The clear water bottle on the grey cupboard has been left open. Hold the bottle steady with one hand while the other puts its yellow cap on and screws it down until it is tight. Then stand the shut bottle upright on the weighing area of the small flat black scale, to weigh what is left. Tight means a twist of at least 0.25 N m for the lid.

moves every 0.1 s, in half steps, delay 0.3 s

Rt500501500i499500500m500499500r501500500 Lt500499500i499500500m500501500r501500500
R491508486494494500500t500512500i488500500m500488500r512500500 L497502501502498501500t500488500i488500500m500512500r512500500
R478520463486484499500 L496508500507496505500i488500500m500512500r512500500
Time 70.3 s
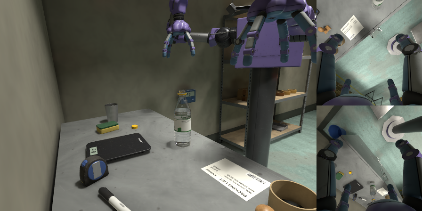C513 R534485512500600500556500417196t500390679i609500679m500609679r391500679 L582497378500600500444500583195t500610679i610500679m500390679r390500679

R465532441477474497500t500511500i489500500m500489500r511500500 L493514502510492506500t500489500i489500500m500511500r511500500
R460538426471468497500t500506499i490500499m500490499r510500499 L493520502513488510500t500494500i489500500m500511500r511500500
R456538422467468496500t500505500i489500500m500489500r511500500 L492518503515488510500t500495500i489500500m500511500r511500500
R455536424467468496500t500505500i489500500m500489500r511500500 L492518503513490510500t500495500i489500500m500511500r511500500
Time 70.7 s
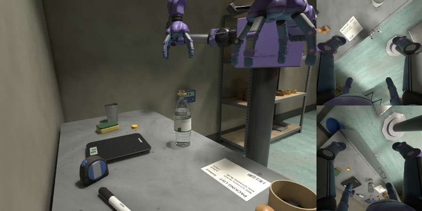C513 R531488506501600493562494422177t500401679i598500679m500598679r402500679 L581498378498600503442496582178t500599679i599500679m500401679r401500679

R456532427465470497500t500506500i488500500m500488500r512500500 L495516502512490507500t500494500i489500500m500511500r511500500
R457534425463468496500t500508500i489500500m500489500r511500500 L495516502512490507500t500493500i489500500m500511500r511500500
R454538421458466496500t500508500i489500500m500489500r511500500 L495516502512490509500t500492500i489500500m500511500r511500500
R450544415454464497500t500509500i488500500m500488500r512500500 L492518503513490510500t500491500i496500500m500504500r504500500
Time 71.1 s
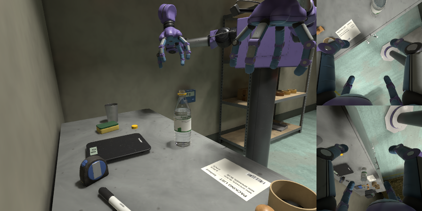C513 R521496488510595470579474445156t500409679i585500679m500585679r415500679 L580503380490599513436484575156t500591679i585500679m500415679r415500679

R451550416448462501500t500509500i488500500m500488500r512500500 L493518502516490508500t500491500i496500500m500504500r504500500
R453556413443462503500t500509500i488500500m500488500r512500500 L491518501515488510500t500491500
R456560416439464506500t500509500i488500500m500488500r512500500 L492520503515488510500t500501500i495500500m500505500r505500500
R460562417434468510500t500509500i488500500m500488500r512500500 L492522503515488510500t500495500i484500499m500516499r516500499
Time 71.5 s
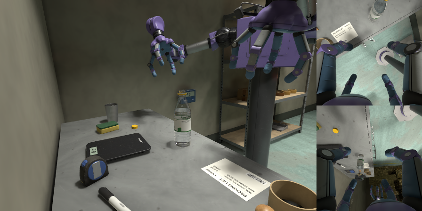C513 R512505471525581446589459480131t500420679i571500679m500571679r429500679 L578506380483596522432473568137t500580679i576500679m500424679r424500679

R466562424429476515500t500511500i488500500m500488500r512500500 L493522502517488511500t500501500i498500500m500502500r502500500
R471558433430486520500t500512500i488500500m500488500r512500500 L490522503517488511500t500490499i490500499m500510499r510500499
R472554440431496522500t500512500i487500500m500487500r513500500 L490520503517488511500t500498499i508500500m500492500r492500500
R474548447432504525500t500512500i494500500m500494500r506500500 L492520503515488510500t500499500
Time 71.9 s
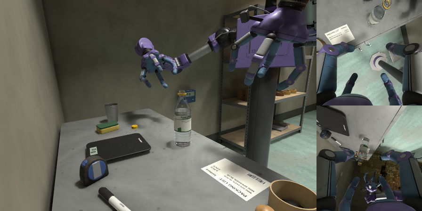C513 R504517453537551423591465521106t500431679i557500679m500557679r443500679 L576510381474592530429461558122t500576679i566500679m500434679r434500679

R476544452434514525500t500512500i494500500m500494500r506500500 L493522502515486510500
R476538458437528524500t500512500 L490522503517486511500
R474532464442542522500t500502499i494500498m500494498r506500498 L490522503518488509500
R475524471453554511500t500504500i499500500m500499500r501500500 L493520502516488508500
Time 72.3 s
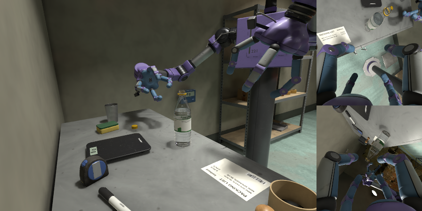C513 R500525442534520408594491533083t500445679i547500679m500547679r453500679 L574514382465586537427451548125t500573679i572500679m500428679r428500679

R481514477463558500500t500505499i493500498m500493498r507500498 L492520503515488510500
R491506479475558486500t500512497i486500496m500487496r514500496 L492520503515488510500
R501498481484552474500t500502500i498500500m500498500r502500500 L490520503517488511500
R509490482490544466500t500499501i506500502m500506502r494500502 L492522503517488511500
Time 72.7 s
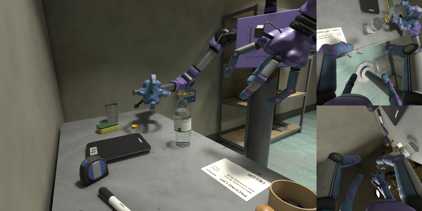C513 R494529434504486401599510503071t500452679i543500678m500543678r457500678 L572518383456579543427441534128t500574679i573500679m500427679r427500679

R514484486492534465500i510500503r490500503 L492524503517486511500
R515482489496526466500 L490524503517486511500
R514480491498520471500m500502500 L490522503517486511500
R513478490498518473500 L490522503517486511500
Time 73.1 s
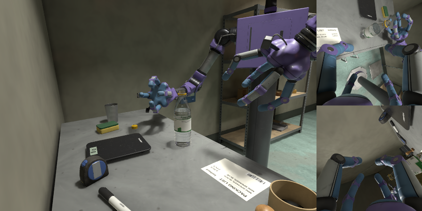C513 R493528431465479409594488467066t500456679i542500679m500542679r458500679 L569523384445568548430431518128t500574679i573500679m500426679r427500679

R513478490498516473500 L491524505519486512500
R517474490498516471500 L491522505519486512500
R521470491502516468500 L492522503517486511500
R523462490503518465500 L492520503517486511500
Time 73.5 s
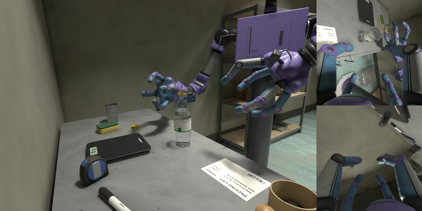C513 R495524429451486414585471456068t500456679i544500679m500544679r456500679 L567526384436559550434425504128t500574679i573500679m500426679r427500679

R526458489508520462500 L492522503518488509500
R530458488515516463500 L492520503516488508500
R534462485523510468500 L492518503513488510500
R534464484530504473500 L492514503513490510500
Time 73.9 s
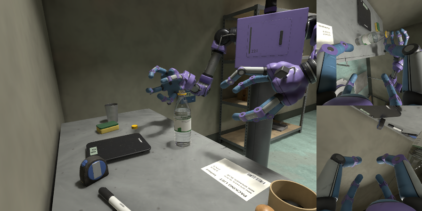C513 R500517427438504422567451444068t500456679i544500679m500544679r456500679 L565531385427545551441421485128t500574679i573500679m500426679r427500679

R539466477540496481500 L493516502514490508500
R539470472549486489500 L495516502514490508500
R540474469555476496500 L494516504513490510500
R538480463559466502500 L492516503515488510500
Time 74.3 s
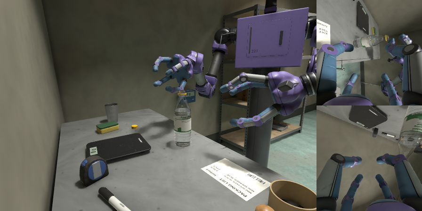C513 R506511425437527427556450433068t500456679i544500679m500544679r456500679 L563534386421537549447419475128t500574679i573500679m500426679r427500679

R534484462564456508500 L491518505517486511500
R528488462562450512500 L491520505517486511500
R522492466559448513500 L492520503517486511500
R519496469557446514500 L492520503518486509500
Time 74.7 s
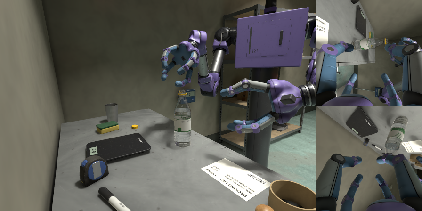C513 R516507418451556433569478431068t500456679i544500679m500544679r456500679 L561537386415526546455420462128t500574679i573500679m500426679r427500679

R516498472554442515500 L493520506518486509500
R512500475553440512500 L493520506517486511500
R511504477549442511500 L491518505517486511500
R510506480542448508500 L492516503515488510500
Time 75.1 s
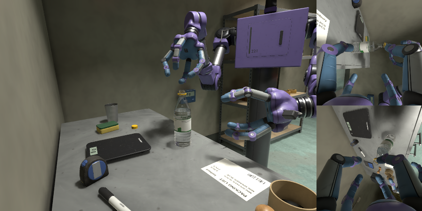C513 R521506411468577446591511461068t500456679i544500679m500544679r456500679 L560541387409514540465422448128t500574679i573500679m500426679r427500679

R508508486534458507500 L494512504514490508500
R506506491525468503500 L497510503509492506500
R504504495516478502500 L497506501505494504500
hold
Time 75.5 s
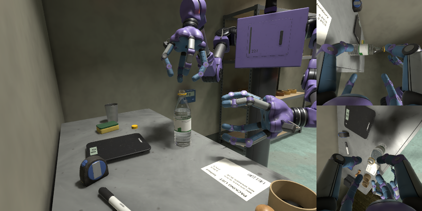C513 R524508407480592465596524510068t500456679i544500679m500544679r456500679 L558544388405502532476428435128t500574679i574500679m500426679r427500679

R500500500502498501500
hold
hold
R493514486
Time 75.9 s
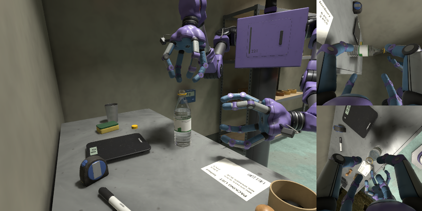C513 R525509407483594470595524522068t500456679i544500679m500544679r456500679 L557545388404500529479429433128t500574679i573500679m500426679r427500679

R484530474
R482542469
R483546472
R485544477
R488540482i499500500r501500500
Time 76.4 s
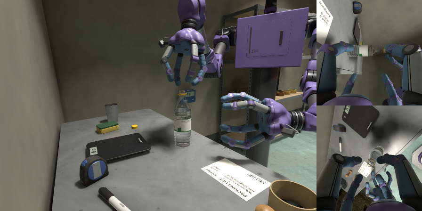C513 R523513403483594471595524522068t500456679i544500679m500544679r456500679 L557545388404500529479429433128t500574679i573500679m500426679r427500679

R492530488t500504499i494500498m500495498r506500498
R497522492t500503500i498500500m500498500r502500500
Rt500504499i494500498m500494498r506500498
R500504500t500499501i501500501m500502501r499500501
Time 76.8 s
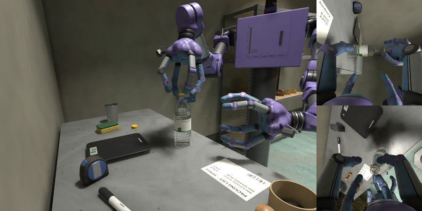C513 R520522398483594471595524522067t500457679i543500679m500543678r457500679 L557545388404500529479429433128t500574679i573500679m500426679r427500679

Rt500499501m500501501
Rt500505500i497500501m500497501r503500501
Rt500512500i489500501m500489501r511500501
Rt500513500i488500500m500488500r512500500
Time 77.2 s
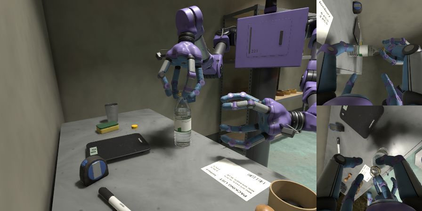C513 R520524398483594471595524521063t500459679i540500678m500541678r460500679 L557545388404500529479429433128t500574679i573500679m500426679r427500679

Rt500507500i492500500m500492500r508500500
Rt500504498i493500497m500494497r507500497
Rt500506497i489500495m500490495r510500495
Rt500509495i483500491m500484492r515500492
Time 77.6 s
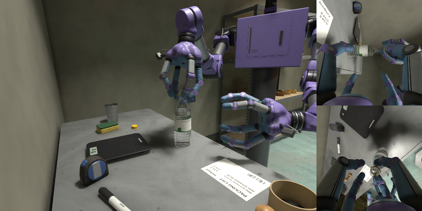C513 R519524398483594470595524521041t500471679i531500680m500531679r470500679 L557545388404500529479429433128t500574679i573500679m500426679r427500679

Rt500508496i484501492
Rt500506497i485502493m503485493r509500496
Rm504487494
hold
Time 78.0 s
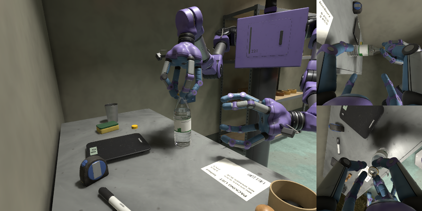C513 R519524398483594470595524521029t500478675i525497677m497527677r481500673 L557545388404500529479429433128t500574679i573500679m500426679r427500679

hold
Rt500500501i489505495m504490495r501500500
Rt500499501i490505495r500501500
Rm504491496
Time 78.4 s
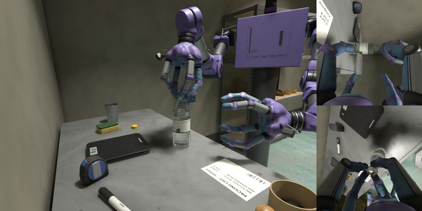C513 R519524398483594470595524521023t500482673i524495676m496524676r485499672 L557545388404500529479429433128t500574679i573500679m500426679r427500679

Rt500498501i492505496m504492497r499501501
Rt500498501i493505497m504494497r498500501
Rt500497501i494505497m504494497r498500501
Ri495504497m504495497r497500501
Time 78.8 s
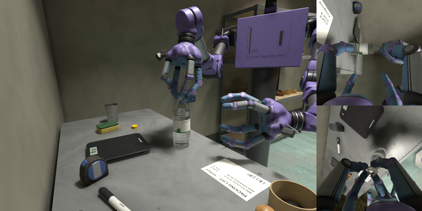C513 R519524398483594470595524521024t500481674i524495677m496525677r484500673 L557545388404500529479429433128t500574679i573500679m500426679r427500679

Rt500498501i495504497
R500494500i494504497m504494497r499500501
R503484499t500501500i491504496m504491496r502500500
R510476497500498500500t500503499i490503495m503490495r503500499
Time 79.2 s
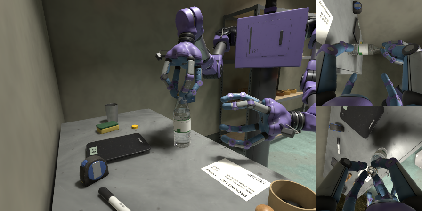C513 R519524398483594470595524521028t500478675i525496677m496526677r482500674 L557545388404500529479429433128t500574679i573500679m500426679r427500679

R520470493500494500500t500502499
R536472486500494500500i491503496m503491496r501500499
R553478480502492501500t500499500i493504496m504493496r499500500
R560488479502492501500t500498501i494504497m504494497r498500501 L502500501
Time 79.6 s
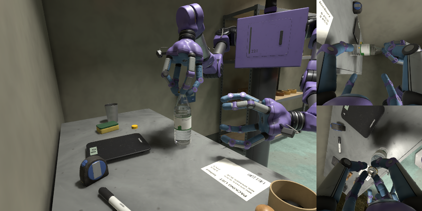C513 R521521398483594470594524522027t500480675i525496677m497526677r483500674 L557545388404500529479429433128t500574679i573500679m500426679r427500679

R555496481501494498500
R543502485501494498500i493504497m504493497
R530502488500494500500t500501500
R518502492t500501500
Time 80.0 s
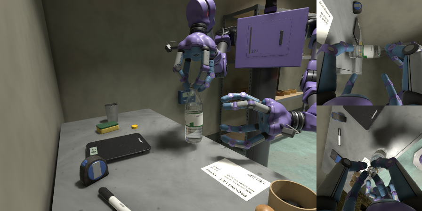C513 R533517393485594469593524528028t500478675i525496677m496526677r482500674 L557545388404500529479429433128t500574679i573500679m500426679r427500679

Rt500500499
Rt500499500i493503497m503493497r499500500
Ri494503497m503494497
Ri493503496m503493496
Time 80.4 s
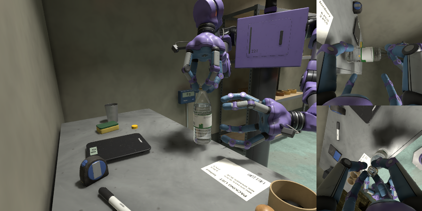C513 R537518391485594469592525530028t500479675i525497677m497526677r482500674 L557545388404500529479429433128t500574679i573500679m500426679r427500679

Rt500501499i491503495m503491495r502500499
hold
hold
Rt500502500i490504495m504490496r503500499
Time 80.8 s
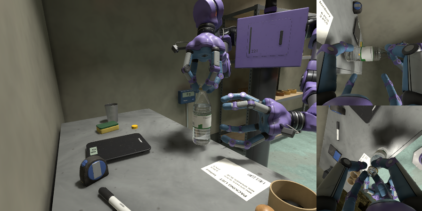C513 R537518391485594469592524530028t500478675i525497677m497526677r482500674 L557545388404500529479429433128t500574679i573500679m500426679r427500679

Rt500502499i488504494m504489494r503500498
Rt500502499m504488494r503500498
Ri489504495m504490495r501500499
Rt500499501i490504495m504491496r499500500
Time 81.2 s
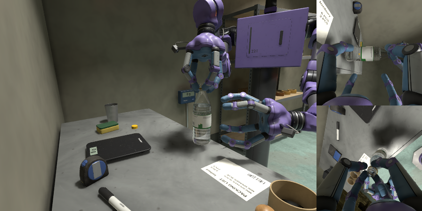C513 R537518391485594469592524530025t500481674i524496677m496525677r484500673 L557545388404500529479429433128t500574679i573500679m500426679r427500679

Ri491504496
Rm504492496 L496500500
Ri492504496 L481500503
Rt500499500m504493496r499500501 L463498507
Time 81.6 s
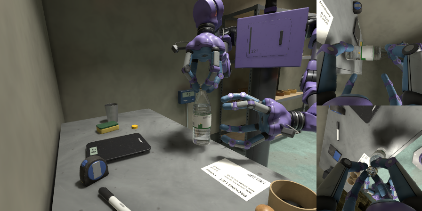C513 R537518391485594469592524530025t500481674i524496677m496525676r484500672 L557545388404500529479429433128t500574679i573500679m500426679r427500679

Ri493504496m504493497 L448496512
Rt500498501i493504497m504494497r498500501 L441496513t500495500i495500500m500505500r505500500
Rt500499501r499500501 L444498512
Rt500501500i492504496m504492496r501500500 L453498511t500495500i495500500m500505500r505500500
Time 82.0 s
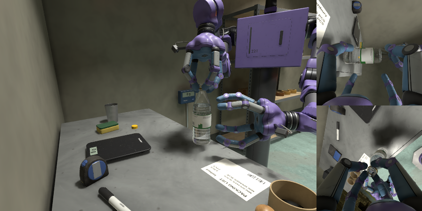C513 R537518391485594469592524530026t500480675i524496677m496525677r483500673 L551545389404500529480429433128t500574679i574500679m500426679r427500679

Rt500501500r501500500 L465500508t500495500i495500500m500505500r505500500
Ri492504496m503493497 L476500506t500495500i495500500m500505500r505500500
Rt500499500i493504496m503494497r499500500 L488500504501500498500t500499500i499500500m500501500r501500500
Rt500498500i494504497r498500501 Lt500494499i492500499m500508499r508500499
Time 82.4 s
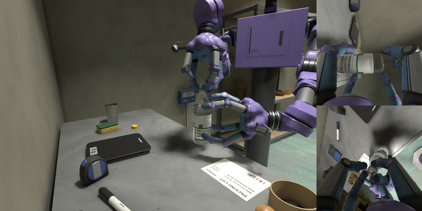C513 R537518391485594469592524530026t500480675i524496677m497525677r483500674 L541544392404500529480429433117t500568679i568500679m500432679r432500679

Ri495504497m503495497r497500501 Lt500489498i484500498m500516498r516500498
Lt500497500i496500500m500504500r504500500
Rt500501500i491504496m503492496r502500499 Lt500493499i491500499m500510499r509500499
Rt500503499i489503495m503489495r505500498 Lt500489498i484500497m500515497r515500497
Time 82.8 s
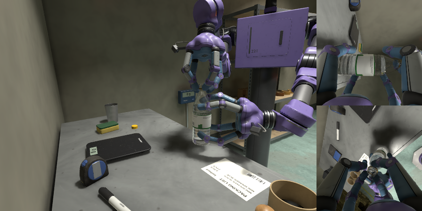C513 R537518391485594469592524530029t500478675i525496677m497526677r482500674 L539544392404500529479429433103t500561678i560500678m500439678r440500678

Rt500504499i487503494m503487494r506500497 Lt500480495i473500493m500526493r526500493
Rt500503499i489503494m504488494 Li476499493r524500493
Rt500501500i490503495m504491495r501500499 Lt500484496i476498493m502523494r526500493
Rt500498501i492504496m504493497r499500501 Li478496493m503521494
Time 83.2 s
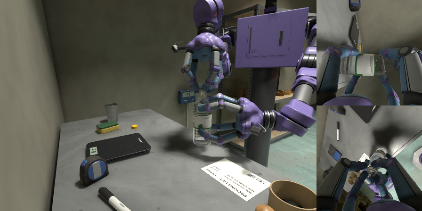C513 R537518391485594469592524530025t500480675i524497677m496525677r484500673 L539544392404500529479429433085t500553677i553502678m499448677r446500678

Rt500497501i494504497m504494497r497500501 Lr524501493
Rt500492504i503504502m504502502r488500506 Li478496493
Ri504505503m505502503 Lr524502492
Rt500495503m506502503r492500505
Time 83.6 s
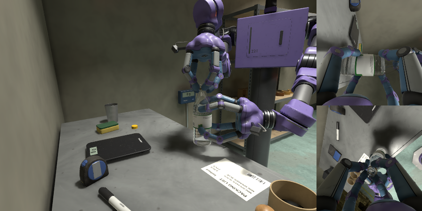C513 R537518391485594469592524530026t500480675i524496677m496525677r484500673 L539544392404500529479429432080t500550677i551502677m498450677r448499678

Ri501504501
Ri499503500m504498500 Li477495493m502521493r523505492
Ri498502499m503497499
Rm503497498 L499494497
